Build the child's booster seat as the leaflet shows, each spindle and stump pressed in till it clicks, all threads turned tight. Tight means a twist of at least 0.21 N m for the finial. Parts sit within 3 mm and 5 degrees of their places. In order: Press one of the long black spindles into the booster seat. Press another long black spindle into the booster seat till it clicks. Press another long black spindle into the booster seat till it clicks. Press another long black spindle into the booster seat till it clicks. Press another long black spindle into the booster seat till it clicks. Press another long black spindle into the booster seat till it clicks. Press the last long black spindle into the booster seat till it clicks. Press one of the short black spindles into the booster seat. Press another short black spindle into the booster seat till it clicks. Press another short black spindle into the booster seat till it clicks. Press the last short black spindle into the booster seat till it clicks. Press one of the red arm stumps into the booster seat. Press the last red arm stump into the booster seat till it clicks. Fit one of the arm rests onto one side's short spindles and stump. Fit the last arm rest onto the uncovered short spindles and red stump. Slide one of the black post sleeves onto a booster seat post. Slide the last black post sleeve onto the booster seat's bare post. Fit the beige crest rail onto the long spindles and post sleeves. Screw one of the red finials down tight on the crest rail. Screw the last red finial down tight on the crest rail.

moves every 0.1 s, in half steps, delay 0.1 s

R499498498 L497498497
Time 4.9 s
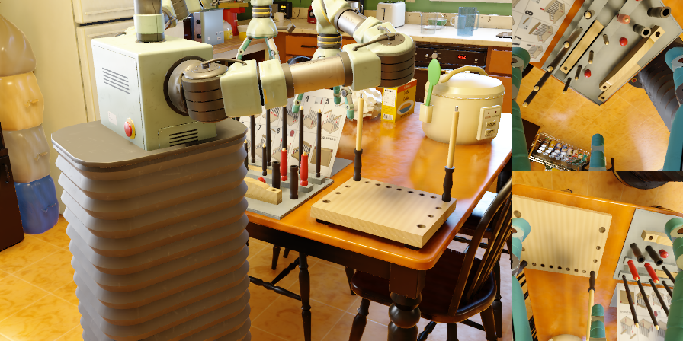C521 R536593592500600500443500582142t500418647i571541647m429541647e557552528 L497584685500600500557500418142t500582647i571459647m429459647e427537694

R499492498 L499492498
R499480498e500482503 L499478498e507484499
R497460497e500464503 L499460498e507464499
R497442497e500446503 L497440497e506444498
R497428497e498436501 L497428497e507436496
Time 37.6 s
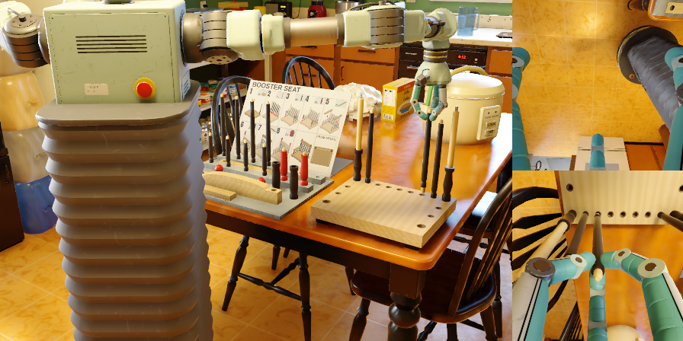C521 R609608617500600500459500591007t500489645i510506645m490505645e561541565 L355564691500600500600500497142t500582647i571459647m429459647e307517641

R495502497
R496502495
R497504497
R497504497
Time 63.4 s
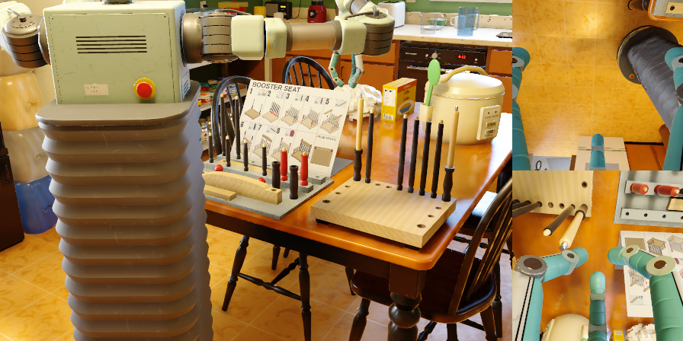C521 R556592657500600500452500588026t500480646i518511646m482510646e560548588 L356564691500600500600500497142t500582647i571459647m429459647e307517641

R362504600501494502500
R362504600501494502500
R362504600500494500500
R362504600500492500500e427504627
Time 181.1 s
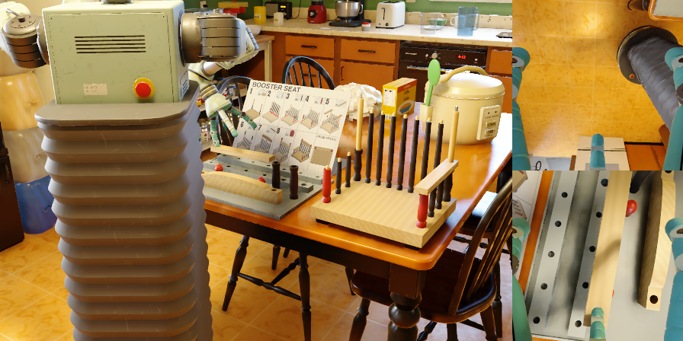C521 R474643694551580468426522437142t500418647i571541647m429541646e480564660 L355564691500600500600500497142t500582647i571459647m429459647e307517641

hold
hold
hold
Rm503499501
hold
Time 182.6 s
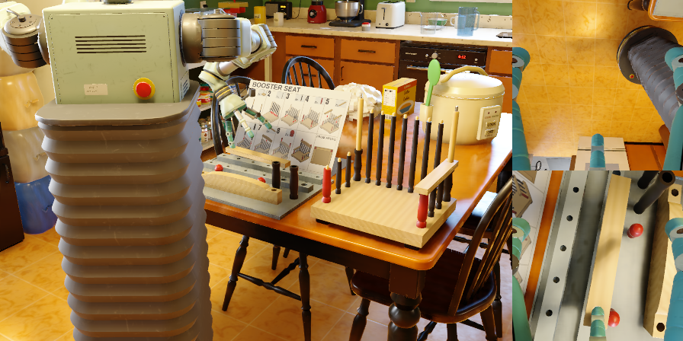C521 R487643690551580469426522437142t500418647i571541647m429541647e493562658 L355564691500600500600500497142t500582647i571459647m429459647e307517641

R509520492
R503524495m502498500
R502526496
R500526497
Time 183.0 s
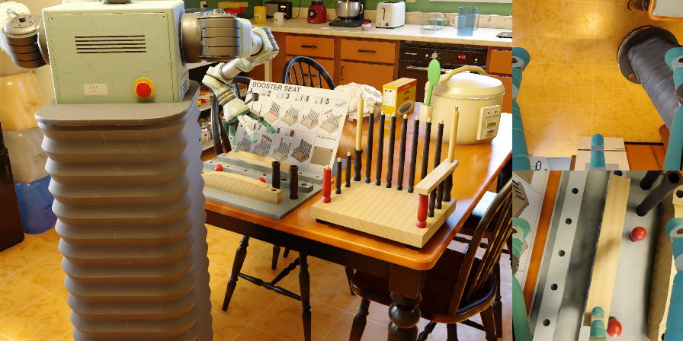C521 R489647689551580468426522437142t500418647i571541647m429541647e494564657 L355564691500600500600500497142t500582647i571459647m429459647e307517641

R500526497
R500526497
R502526496m503499501
R500526497
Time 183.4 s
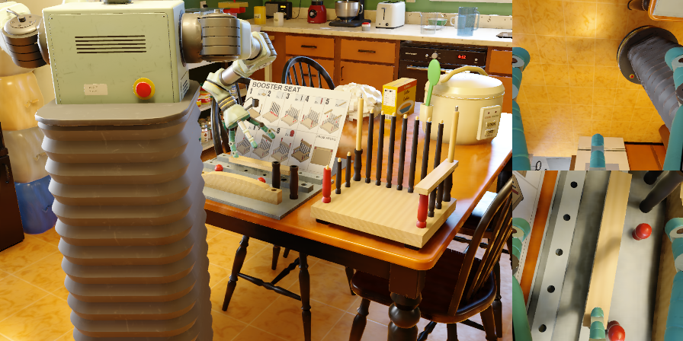C521 R489652689551580469426522437142t500418647i571541647m429540646e492569657 L355564691500600500600500497142t500582647i571459647m429459647e307517641

R502526496m503500501
R500524497
R502522496
R503518495504500505500
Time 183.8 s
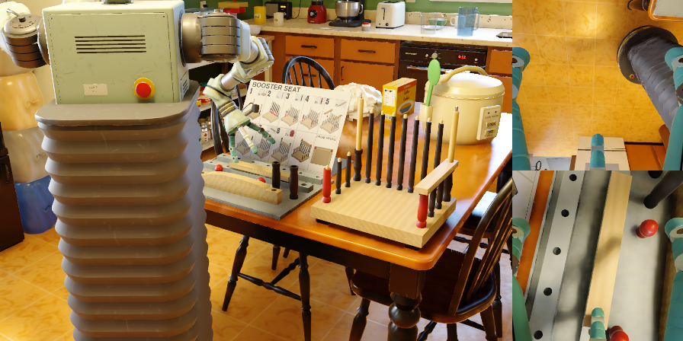C521 R489657689551580468426522437142t500418647i571541647m429541646e491571656 L355564691500600500600500497142t500582647i571459647m429459647e307517641

R506514492507500512500
R514514488514500520500
R517518486519500529500
R520524483523500533500
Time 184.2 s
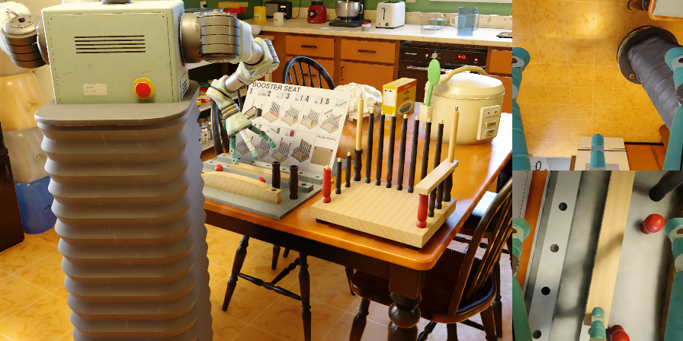C521 R489659689545585473424520438142t500418647i571541647m430541647e495573655 L355564691500600500600500497142t500582647i571459647m429459647e307517641

R520526483525500536500m501499501e604520446
R518526485527500535500e596528440
R515524487526500533500
R511518491519500526500m500499500
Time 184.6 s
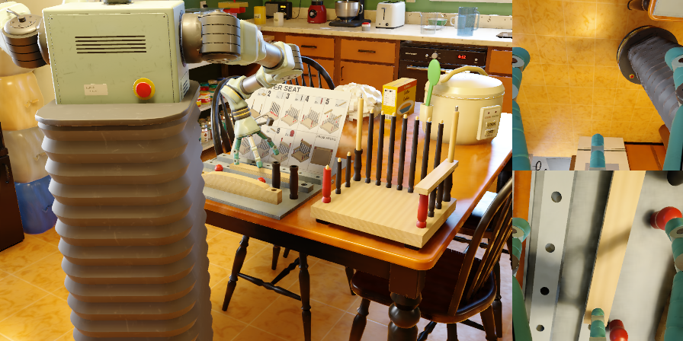C521 R491665687524596487421512440142t500418647i571541647m430541647e516576644 L355564691500600500600500497142t500582647i571459647m429459647e307517641

R508510494513500518500
R505498496
R500484497504500505500
R500472497m500501500
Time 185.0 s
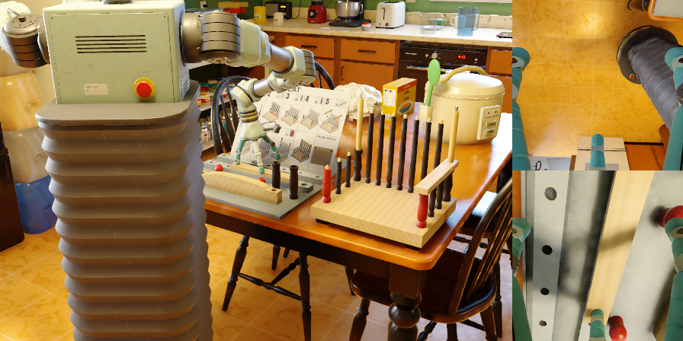C521 R492666687517598493420509441142t500418647i571541647m430540647e521577640 L355564691500600500600500497142t500582647i571459647m429459647e307517641

R500462497t500504500i496498500m503499500
R500468497t500512500i490494500m510495500
R500476497501498502500t500512500
R502486496500496503500t500510500i492495499m508495499
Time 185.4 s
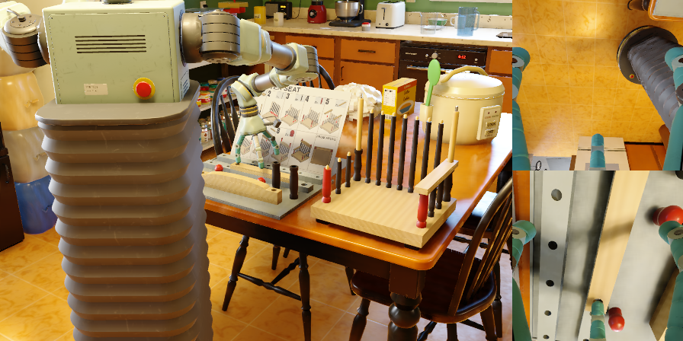C521 R492661686516598494420509441127t500429647i562536647m438536647e523574640 L355564691500600500600500497142t500582647i571459647m429459647e307517641

R502488496500494503500t500506500i492495499m508495499
R500490494501492504500t500505500i491495500m509495500
R499490490503492503500t500505500i490494500m510494500
R501490489503492503500t500506500i490494500m510494500
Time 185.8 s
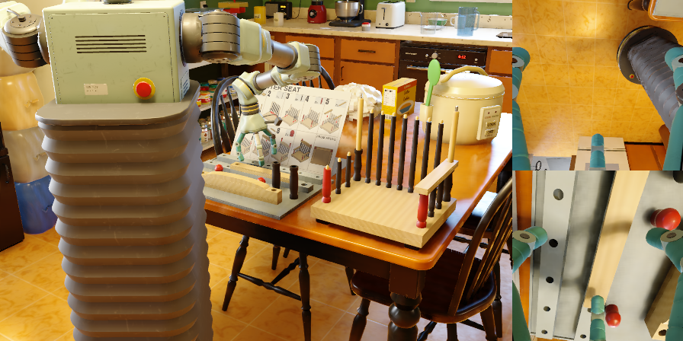C521 R492660686515599494422508438109t500435647i553531647m447531647e525573639 L355564691500600500600500497142t500582647i571459647m429459647e307517641

R503492485501492504500t500507500i490494500m510494500
R503494485502490506500t500508500i490494500m510494500
R501496483502490506500t500508500i490494500m510494500
R503496482502488506500t500508500i490494500m510494500
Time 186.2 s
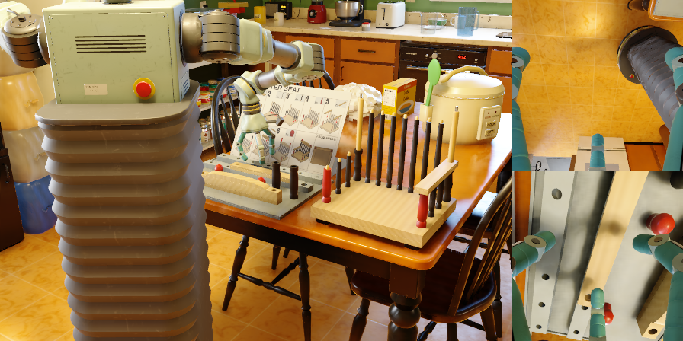C521 R492659684512599496425507434085t500444647i541524647m459524647e527573637 L355564691500600500600500497142t500582647i571459647m429459647e307517641

R503498482502490506500t500508500i496497500m504497500
R503500482502488506500t500509500i496498500m504498500
R503502482502490506500t500511500
R501502483500488506500t500507498i489494497m511494497
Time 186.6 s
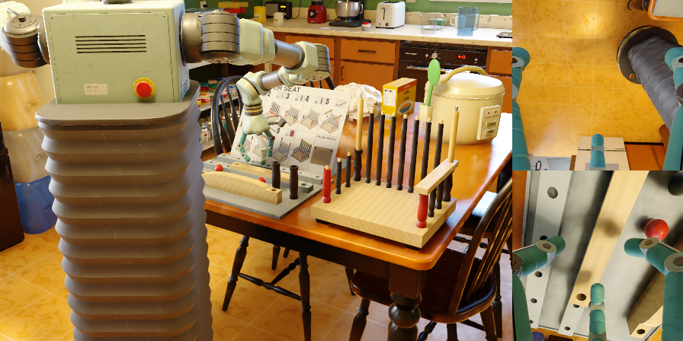C521 R493659682509600498429505430067t500455647i534520647m466520647e531573634 L355564691500600500600500497142t500582647i571459647m429459647e307517641

R503504485500490506500t500503500i499499500m501500500
R501506486501488507500t500507499i494496499m506496499
R501508486502490506500t500502501i504502501m496502501
R501508489502490506500
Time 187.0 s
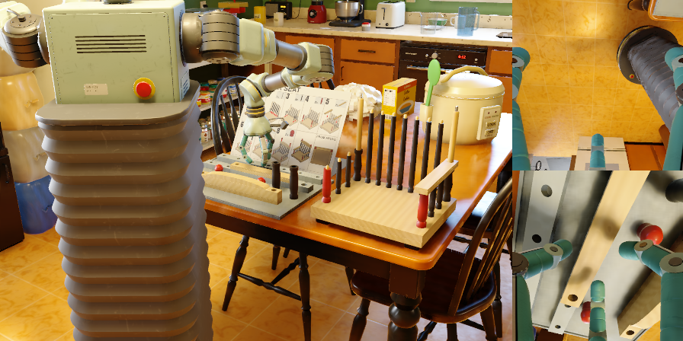C521 R493660680506600499434503425053t500463646i529516646m471516646e533573632 L355564691500600500600500497142t500582647i571459647m429459647e307517641

R502508490501490504500
R502508493501492504500t500499500
R500508494501492504500i501501500m499501500
R500508494501494504500
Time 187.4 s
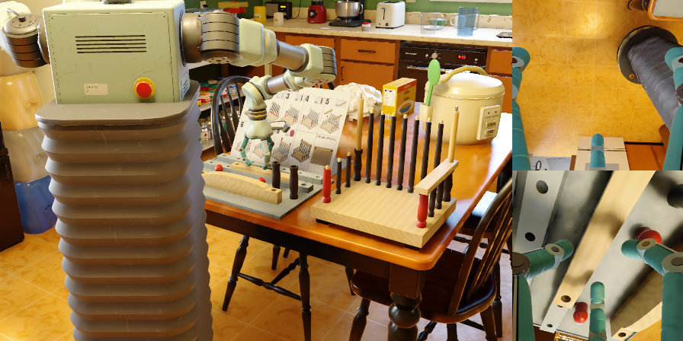C521 R493662678503600500438502422059t500462647i532518646m468518646e534574630 L355564691500600500600500497142t500582647i571459647m429459647e307517641

R502506496501494504500
R500506497500494503500
R500504497
R499502498501496502500
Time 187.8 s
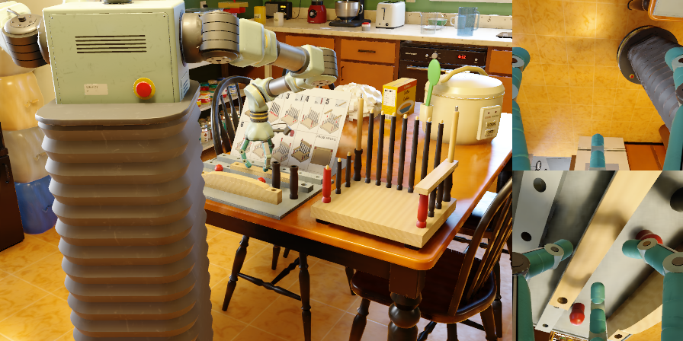C521 R494664678501600500441501420060t500462647i533519646m468519646e535575629 L355564691500600500600500497142t500582647i571459647m429459647e307517641

R499502498501496502500
hold
hold
hold
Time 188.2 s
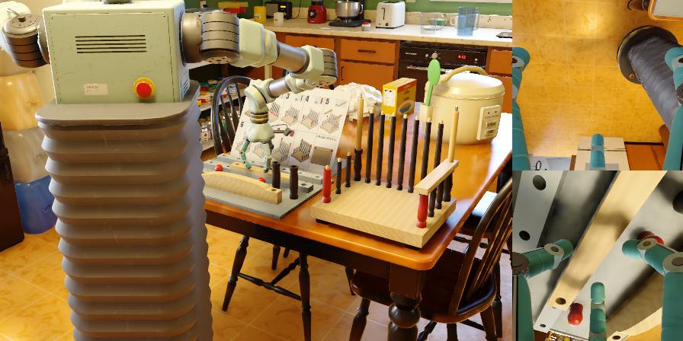C521 R493664678500600500442501419060t500462647i533519646m468519646e535575629 L355564691500600500600500497142t500582647i571459647m429459647e307517641

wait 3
R499496498
hold
hold
R499516498
R499532498t500505500i497498500m503498500
R499536496t500512500i490494500m510494500
R500524497500500500500t500512500i490494500m510494500
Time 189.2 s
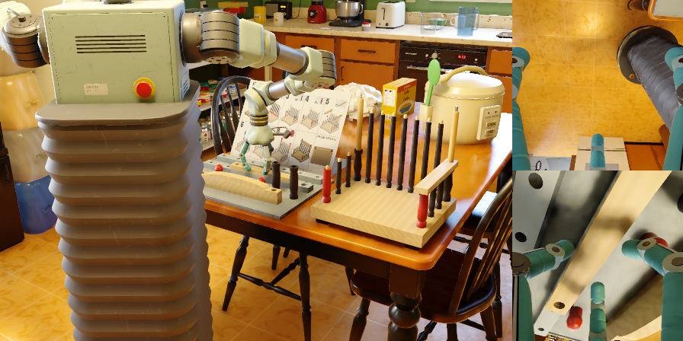C521 R493667678500600500442500419056t500465647i531518646m469518646e534577629 L355564691500600500600500497142t500582647i571459647m429459647e307517641

R500510497t500506500i490494500m510494500
Rt500507498i495496498m505496498
Rt500519492i482487490m518487490
Rt500530485i471480480m529480480
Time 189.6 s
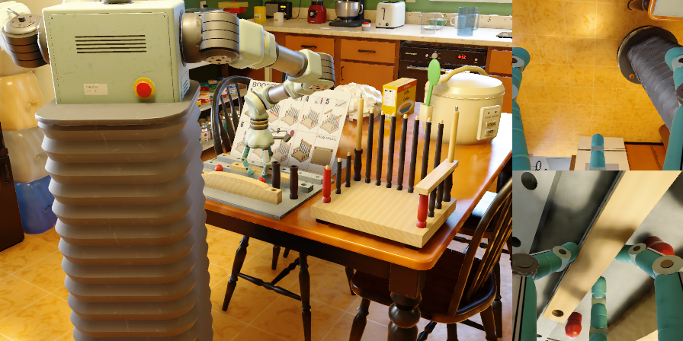C521 R493670678500600500442501419041t500470647i523515647m477515647e533578629 L355564691500600500600500497142t500582647i571459647m429459647e307517641

Rt500533482i471478478m529478478
R500496497t500534482i481478485m519478485
R500480497t500532484i484481486m516481486
R500462497
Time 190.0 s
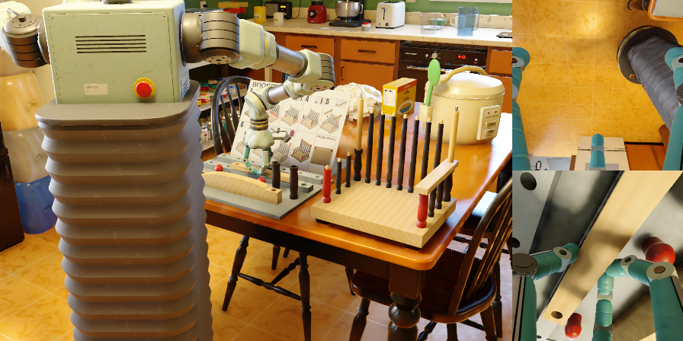C521 R493670678500600500442500418024t500471647i507514640m494514640e533579629 L355564691500600500600500497142t500582647i571459647m429459647e307517641

R499448498
R499448498
R499462498
R499478498
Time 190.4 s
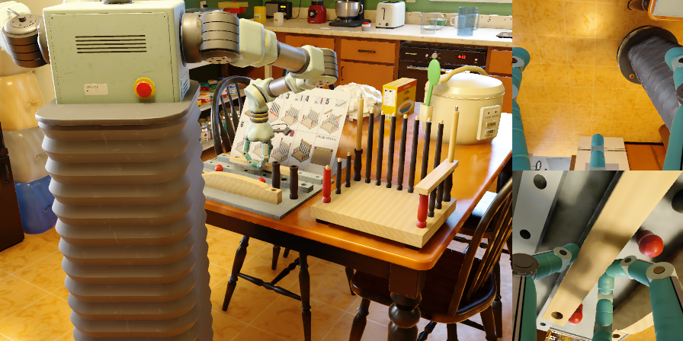C521 R493662678500600501442501419024t500471647i506514640m494514640e535574628 L355564691500600500600500497142t500582647i571459647m429459647e307517641

hold
hold
hold
R502476496500508500500
R506450492502520499500
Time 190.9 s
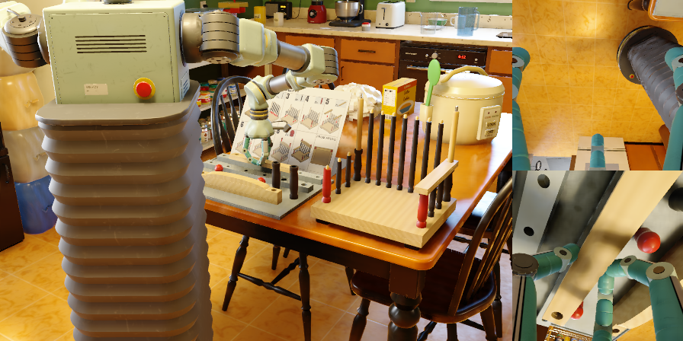C521 R493661678500600500442500419024t500471647i506514640m494514640e536574628 L355564691500600500600500497142t500582647i571459647m429459647e307517641

R520416480502536499500
R535394468502548499500
R552380451500558497500
R568376440502564496500
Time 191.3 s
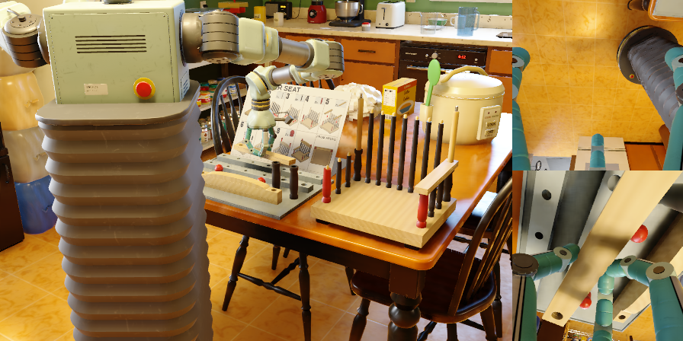C521 R497649675501600501427502432024t500471647i506514640m494514640e543566623 L355564691500600500600500497142t500582647i571459647m429459647e307517641

R577380430502568496500
R583386425500568497500
R588392421500568497500
R592396420499568496500
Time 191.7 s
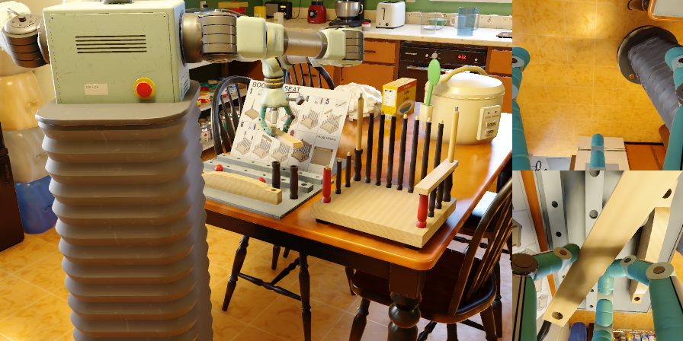C521 R508631666503600502409504459024t500471647i506514640m494514640e551559612 L355564691500600500600500497142t500582647i571459647m429459647e307517641

R595400417499568496500
R594402416499568496500
R594402416499568496500
R594404416497568497500
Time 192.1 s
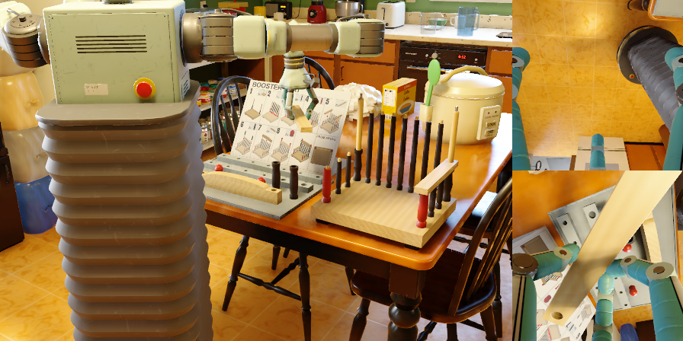C521 R524615653506600500400506497024t500471647i506514640m494514640e559550593 L355564691500600500600500497142t500582647i571459647m429459647e307517641

R595404414497566497500
R595408417497566497500
R586420422497560497500
R575438431497552497500m513480487
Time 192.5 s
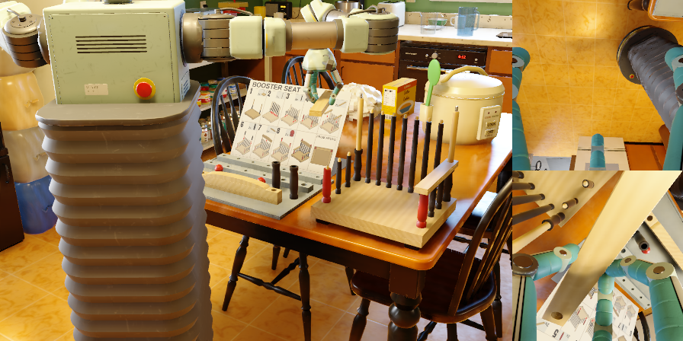C521 R540600639506600497407507535024t500471647i506514640m494514640e562545575 L356564691500600500600500497142t500582647i571459647m429459647e307517641

R556464448497538497500
R537488466497526497500e501506473
R519500482
hold
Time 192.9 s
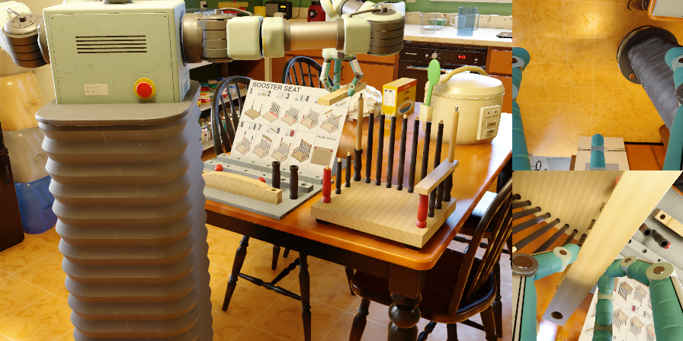C521 R550592629506600494419509557024t500471647i506514640m494514640e561544564 L356564691500600500600500497142t500582647i571459647m429459647e307517641

hold
hold
hold
hold
hold
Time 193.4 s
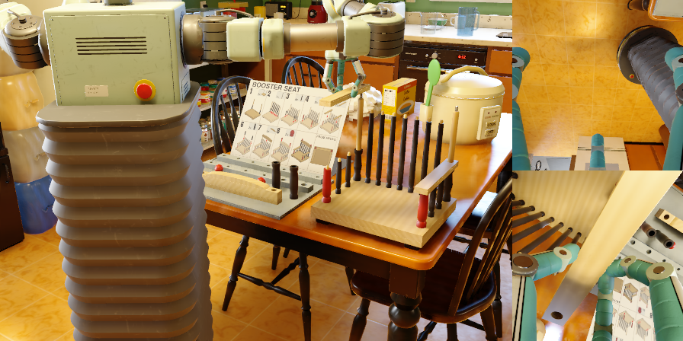C521 R552593628507600493420509559024t500471647i506514640m494514640e561545564 L356564691500600500600500497142t500582647i571459647m429459647e307518641

R497500500500500503500
R498506501498500504500i487480486
R498516501
R499526498
R497528497498500501500
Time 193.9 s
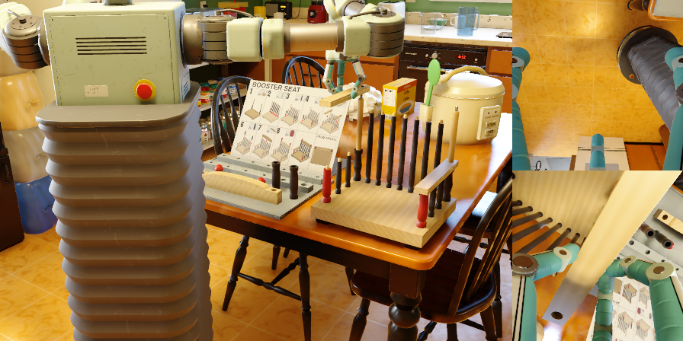C521 R552594629505600493420508559024t500471647i506514640m494514640e561545564 L356564691500600500600500497142t500582647i571459647m429459647e307518641

R496524495
R496516495
R496510495
R496504495
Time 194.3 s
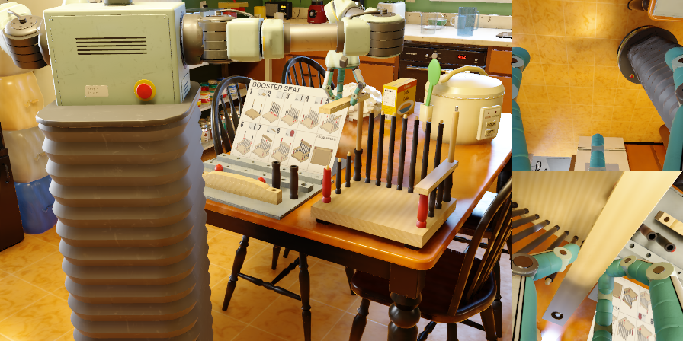C521 R552599629504600492420508559024t500471647i506514640m494514640e561545564 L356564691500600500600500497142t500582647i571459647m429459647e307518641

R496502495
R496502495
R496502495
R499504498494500505500
